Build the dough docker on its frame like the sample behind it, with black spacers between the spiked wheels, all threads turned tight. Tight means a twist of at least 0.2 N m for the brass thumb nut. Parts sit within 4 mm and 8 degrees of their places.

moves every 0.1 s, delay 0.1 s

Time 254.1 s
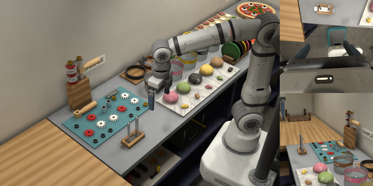C538 R521718515499600500554500584110e612640518

hold
B503500494
B512500479
B521499458
R498501504 B527499442
B528500436
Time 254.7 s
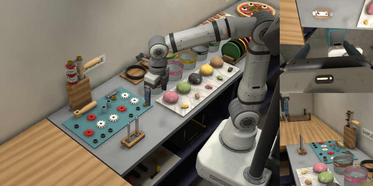C538 R518718521499600501557500582110e609640522

B523499441
B512499457
hold
R502499496
R501499498
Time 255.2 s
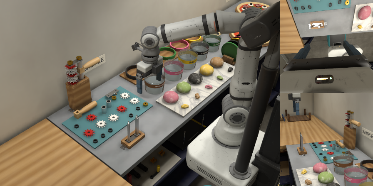C538 R511718540500600500567500574110e602640528

hold
hold
hold
hold
hold
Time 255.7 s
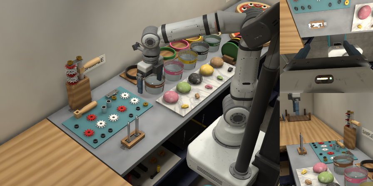C538 R512718539499600500567500574110e602640528

hold
hold
R494506505499503499500 B500500500
R485514510498507498500
R475524517496511496500
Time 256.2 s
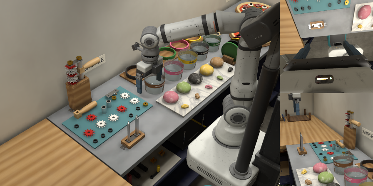C538 R510719541500600500569500572110e601640528

R469529521495514495460
R467532523494516495460
R467533523494516496460
R467533523494516497460
R466533524494516497460
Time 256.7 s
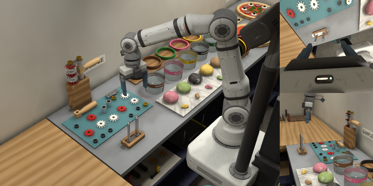C538 R494735551507599489585500552091e577644535

R466533524493516497460
R466534524493516497460
R466534524493516498466
R465534524493516499500
R465533524493516499500
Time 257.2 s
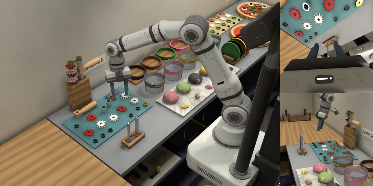C538 R478750562508597476596499529050e554656547

R466533524492516499500
R466533524492517500500
R467532523493516501500
R473526518495513501500
R481518513496509501500
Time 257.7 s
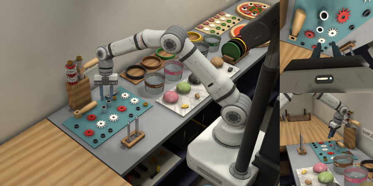C538 R461767574501592462600500501034e537674560

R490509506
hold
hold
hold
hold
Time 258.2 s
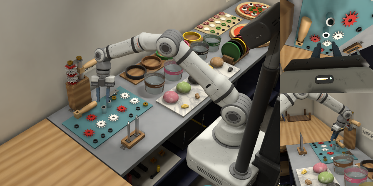C538 R455773577497591458600500493034e533681564

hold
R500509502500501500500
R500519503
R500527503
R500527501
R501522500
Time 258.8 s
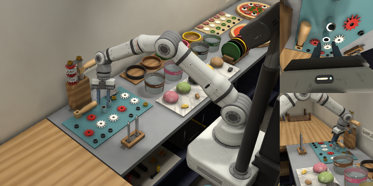C538 R455778578496591458600500492034e531683565

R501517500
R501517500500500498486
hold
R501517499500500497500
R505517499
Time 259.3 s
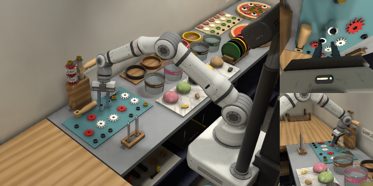C538 R455781578494591459600503492029e531684566

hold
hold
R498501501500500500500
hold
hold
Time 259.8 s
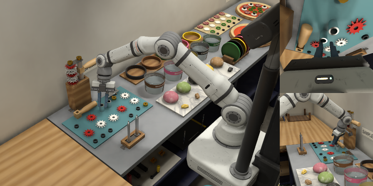C538 R454781579492591458600505492020e531684566

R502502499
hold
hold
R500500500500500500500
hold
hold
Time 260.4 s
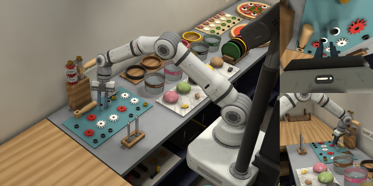C538 R454781579492591459600505492020e531684566

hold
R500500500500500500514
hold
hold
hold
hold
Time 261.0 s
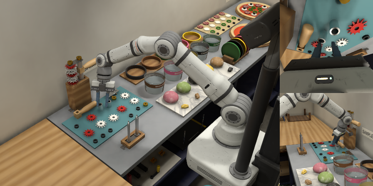C538 R454781579492591459600505492034e531684566

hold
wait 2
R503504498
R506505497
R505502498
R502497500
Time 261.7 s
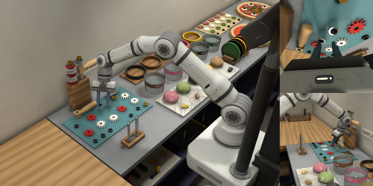C538 R455781578491591459600506492034e532683566

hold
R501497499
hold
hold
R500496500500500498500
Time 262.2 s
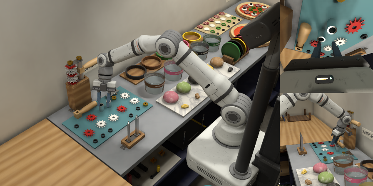C538 R455781578492591459600505492034e532682565

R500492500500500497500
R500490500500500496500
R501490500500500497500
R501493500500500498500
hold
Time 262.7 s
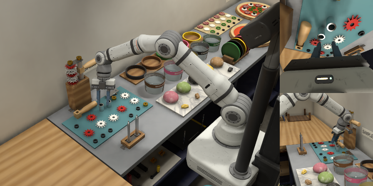C538 R455777578496591459600501492034e532682565

hold
hold
R498500502500503500500
R496500505500508500500
R494500507500513500500
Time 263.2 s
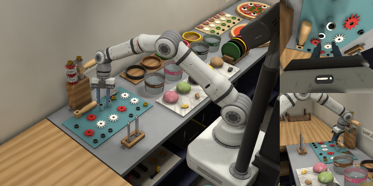C538 R455776579495591459599500489034e532682565

R493500508500516500500
R493500508500514500500
R494500507500510500500
R497500503500506500500
hold
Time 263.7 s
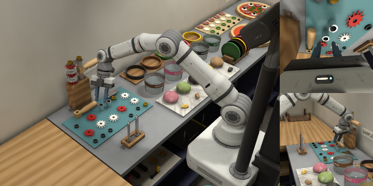C538 R452777583487591460595500468034e533682566

hold
R500500500
R500501500
R500507500
R500514500
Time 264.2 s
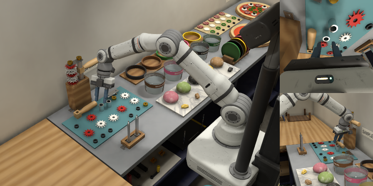C538 R452777582486591461594500467034e533682566

R500519500
R500519500
R501515500
R501510500
R500505500
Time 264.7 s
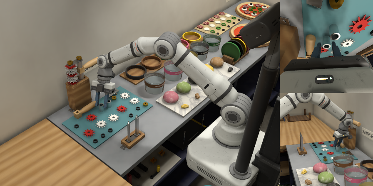C538 R452785583486591461594500467034e531685568

R500501500
hold
R500499500500500500486
hold
hold
hold
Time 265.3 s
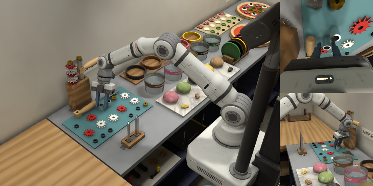C538 R451786583486591461594500467028e530686568

hold
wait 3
R502489498
R504477496500499500500
R510471490500493500500
R515473485500486500500
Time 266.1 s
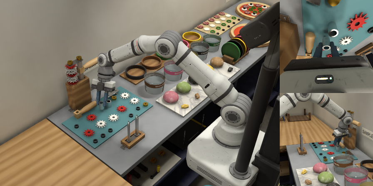C538 R453780582487591461595500468025e532683567

R519477480500482500500
R522479478500481500500
R524481477500480500500
R523481477499480500500
R523481477499480499500
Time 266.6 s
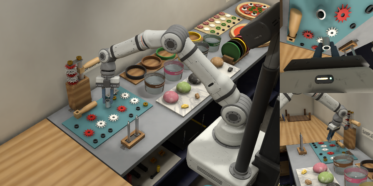C538 R463769571499591459600500500025e537674561

R523481477500480499500
R523481477500480500500
R522481477500480500500
R523482477499480500500
R522482477500481499500
